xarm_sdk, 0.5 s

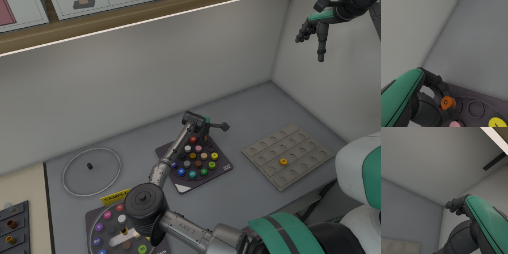R 570 -133 424, 0 0 -100, 100 0 0, 96, tips 15 -12 123, 21 106 124, 4 106 125, -13 107 122, -28 104 102. L 615 189 52, 0 0 -100, -90 45 0, 18, tips 15 -29 124, 25 -62 125, 6 -64 125, -10 -43 56, -22 -42 51. Base. Camera -14 377 821, 66 -14 -73, -24 -97 -3
right.set_servo_cartesian([569.9, -132.7, 423.8, -179.9, 0.0, 90.0])
right.set_gripper_position(850)
right.move_thumb(14.9, -12.0, 123.1)
right.move_index(21.1, 105.6, 124.2)
right.move_middle(3.9, 106.3, 125.3)
right.move_ring(-12.5, 106.7, 121.6)
right.move_little(-28.1, 104.4, 102.2)
left.set_servo_cartesian([615.0, 188.9, 52.2, 180.0, 0.1, -116.5])
left.set_gripper_position(163)
left.move_thumb(14.9, -29.4, 124.0)
left.move_index(24.5, -62.2, 125.3)
left.move_middle(6.3, -63.6, 125.0)
left.move_ring(-10.0, -42.5, 55.7)
left.move_little(-21.8, -41.7, 50.9)
base.move(0.0, 0.0, 0.0)

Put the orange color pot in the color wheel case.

right.set_servo_cartesian([569.9, -132.6, 423.7, -180.0, 0.0, 90.0])
left.set_servo_cartesian([615.1, 187.8, 31.4, 180.0, 0.1, -116.5])
left.set_gripper_position(27)
left.move_thumb(16.9, -40.4, 121.0)
left.move_index(23.3, -56.1, 123.3)
left.move_middle(6.2, -58.4, 123.0)
left.move_ring(-10.5, -42.1, 56.1)
left.move_little(-21.4, -41.7, 50.9)
